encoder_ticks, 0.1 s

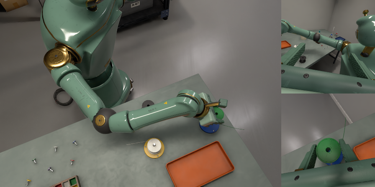R joints 105 28 -65 69 -127 78 -20, 785 -141 118, 56 40 -73, 58 -81 0, 54. L joints 82 44 -10 122 -69 80 -33, 405 131 354, -12 -99 -8, -99 11 5, 110. Torso joints 125. Camera 689 -535 908, -24 39 -89, 89 45 -4
3238,2372,1314,2836,604,2931,1818,54,2980,2554,1938,3434,1259,2957,1668,110,125

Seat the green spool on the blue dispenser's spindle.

3230,2374,1313,2843,600,2924,1825,44,2980,2554,1938,3434,1259,2957,1668,110,125
